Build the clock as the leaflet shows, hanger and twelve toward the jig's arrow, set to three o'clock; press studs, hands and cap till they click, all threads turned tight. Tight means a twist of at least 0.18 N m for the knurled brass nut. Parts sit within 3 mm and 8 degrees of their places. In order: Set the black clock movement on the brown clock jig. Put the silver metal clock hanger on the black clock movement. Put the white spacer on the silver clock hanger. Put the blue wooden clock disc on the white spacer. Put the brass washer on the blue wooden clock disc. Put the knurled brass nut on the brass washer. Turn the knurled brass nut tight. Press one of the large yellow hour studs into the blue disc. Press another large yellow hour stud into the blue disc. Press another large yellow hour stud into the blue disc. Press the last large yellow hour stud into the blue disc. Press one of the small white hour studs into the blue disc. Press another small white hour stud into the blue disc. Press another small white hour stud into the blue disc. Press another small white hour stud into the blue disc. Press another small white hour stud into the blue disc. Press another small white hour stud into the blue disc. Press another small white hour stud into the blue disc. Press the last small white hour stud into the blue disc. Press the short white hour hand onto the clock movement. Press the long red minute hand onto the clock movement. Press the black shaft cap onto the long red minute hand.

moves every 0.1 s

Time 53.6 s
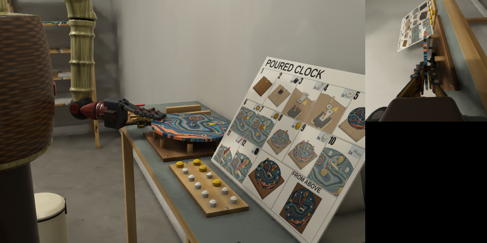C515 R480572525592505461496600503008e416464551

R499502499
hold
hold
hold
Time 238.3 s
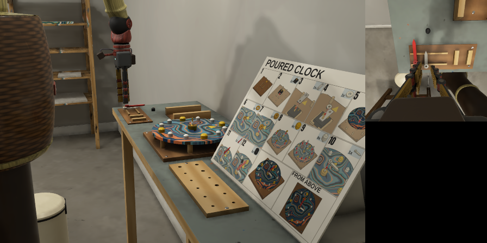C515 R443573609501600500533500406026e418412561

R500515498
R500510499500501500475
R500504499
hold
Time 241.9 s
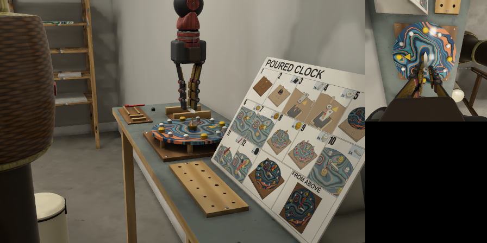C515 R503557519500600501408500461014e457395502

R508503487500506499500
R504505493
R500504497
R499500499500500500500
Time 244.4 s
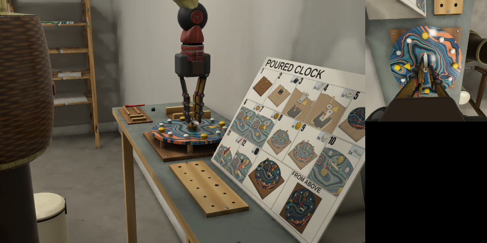C515 R506566515500600500405500468015e462403501

hold
hold
R499498499
hold
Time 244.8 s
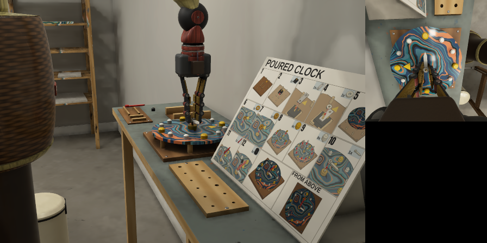C515 R506566515500600500405500468014e462402501

hold
R498498498
hold
R498499498
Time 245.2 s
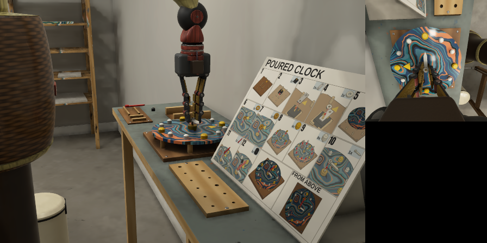C515 R506566514500600500405500468014e462402501

R498501499
R498503499
R499504499
R499505499
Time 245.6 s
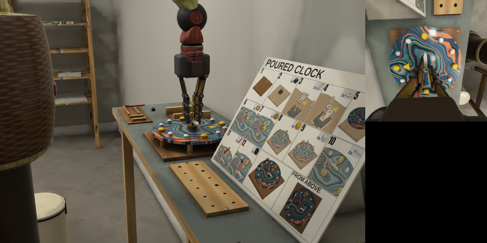C515 R506566514500600500405500468014e462403501

R499508499
R499510499
R500499499
hold
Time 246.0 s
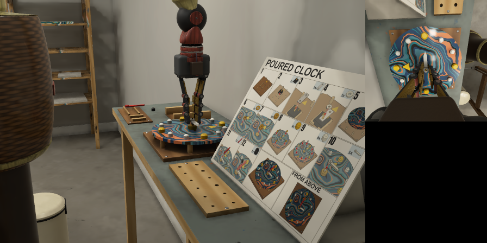C515 R506566514501600500405501468014e462403501

hold
hold
hold
hold
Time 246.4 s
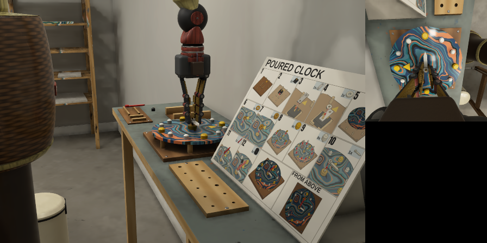C515 R506566514500600500405500468013e462403501

hold
R499499499
R499501499
R499502499
hold
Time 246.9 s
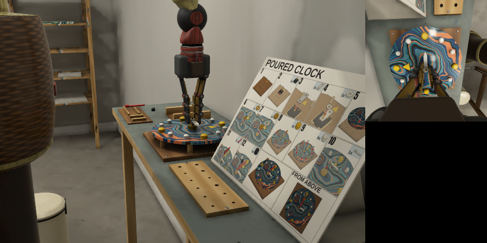C515 R506566514500600500405500468013e462403501

hold
hold
hold
R499502498
R498501499
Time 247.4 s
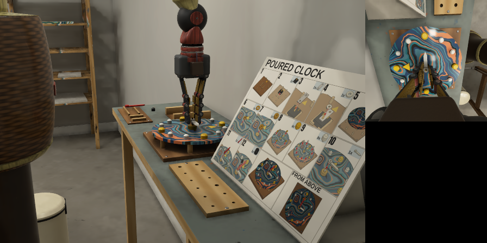C515 R506566514500600500405500468013e462403501

hold
R499501500
hold
hold
R500502499
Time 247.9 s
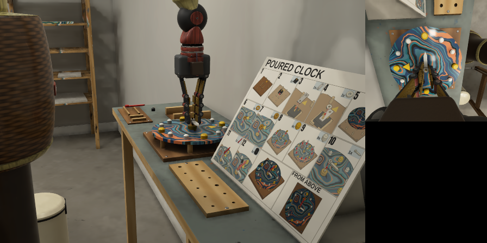C515 R506566514500600500405500468013e462403501

hold
R500501499
R500501498
R500501497
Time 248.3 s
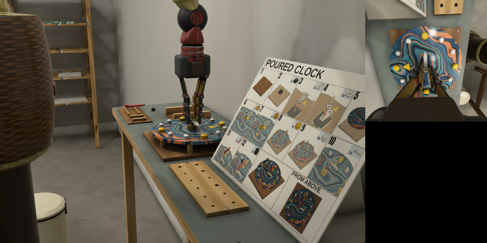C515 R506567514500600500405500468013e462403501

R499500498
R499499499
R498499499
R499501499501500500500
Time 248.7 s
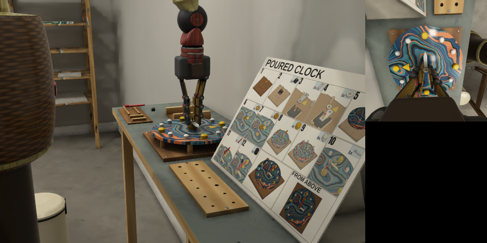C515 R506567514500600500405500468013e462404501

R499503499
R499504499
R499505499
R499507499
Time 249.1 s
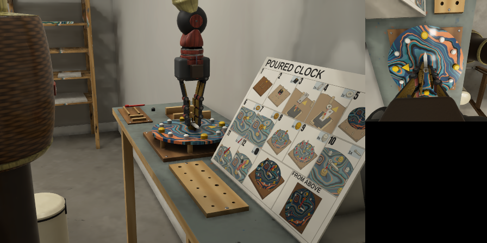C515 R506568514501600501405501468013e463404501

hold
R499508499
R498509499
hold
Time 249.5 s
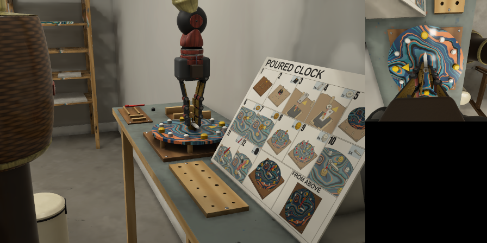C515 R506568514501600501405501468013e463405501

R497508498499500501500
R496508498
R500499499500500500500
hold
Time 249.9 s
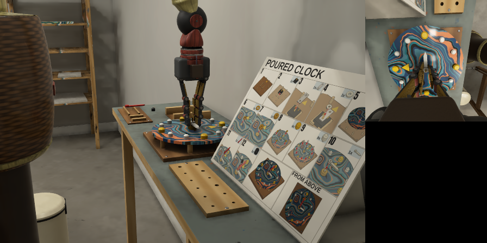C515 R506568514501600500405501468013e463405501

hold
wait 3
R499499499
hold
R499501499
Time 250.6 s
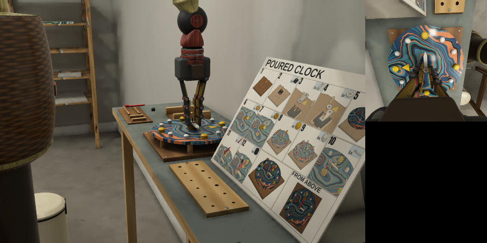C515 R506568514500600500405500468013e463404501

R499503499
R499506499
R499508499
R499509499
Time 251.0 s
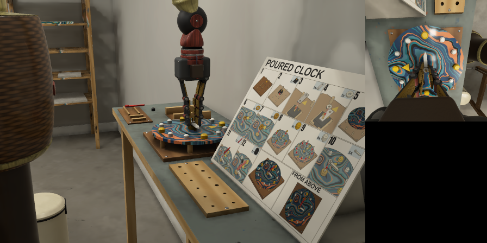C515 R506568514501600500405501468013e463405501

hold
hold
hold
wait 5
R500499499
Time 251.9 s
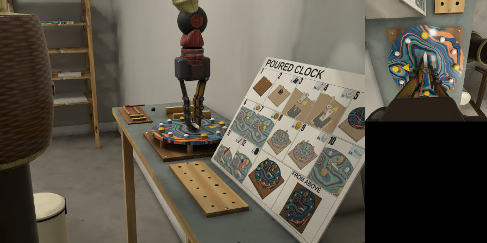C515 R506568514500600500405500468013e463405501

hold
hold
hold
R498498499
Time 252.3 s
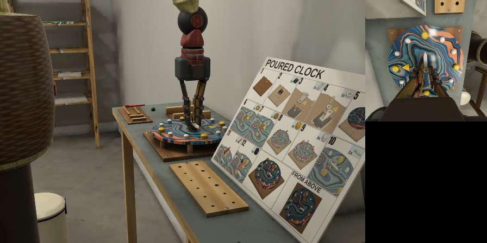C515 R506568514500600500405500468013e463405501

hold
hold
hold
R499498498500500500511
hold
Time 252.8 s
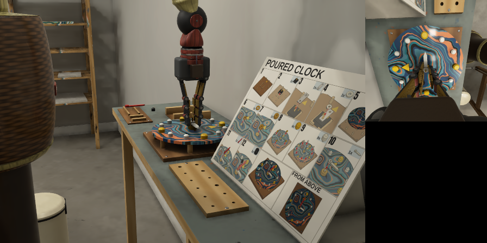C515 R506568514500600500405500468013e462404501

R499498499
hold
hold
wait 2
R500500499
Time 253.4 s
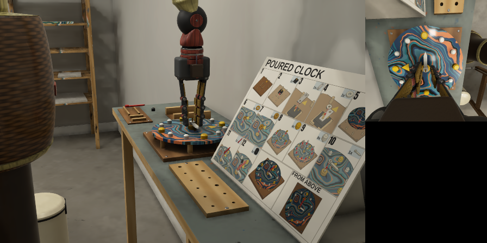C515 R506568514500600500405500468024e462404501

hold
R500498499501500500500
R499494499501500500484
R499494499
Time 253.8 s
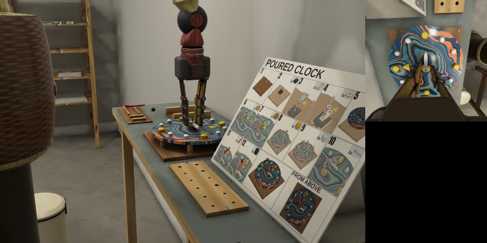C515 R506567514500600501405500468024e462404501

hold
hold
hold
hold
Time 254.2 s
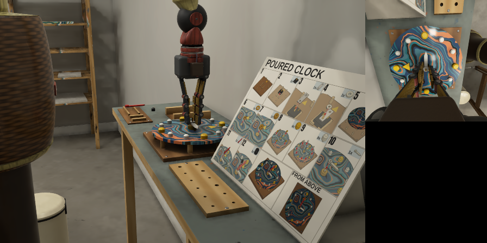C515 R506567514500600501405501468015e462403501

hold
hold
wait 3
R500500499
R500501499
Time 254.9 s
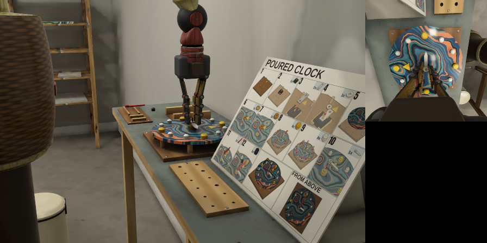C515 R506567514500600501405501468014e462403501

R499503499
R499505499
R499507499
R499508499
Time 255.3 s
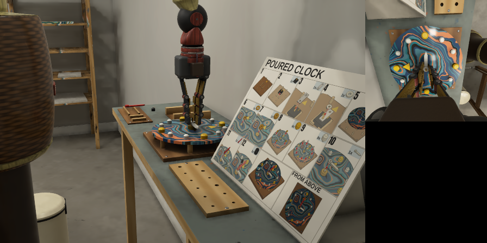C515 R506567514500600501405501468014e462404501

R499510499
R499511499
R499513499
R499513499
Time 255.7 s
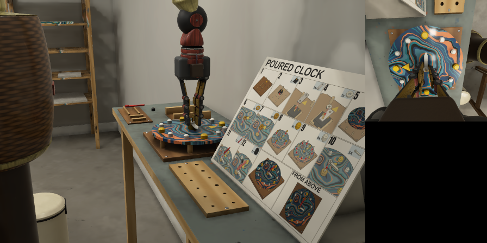C515 R506568514500600501405501468015e463405501

hold
R500499499
hold
hold
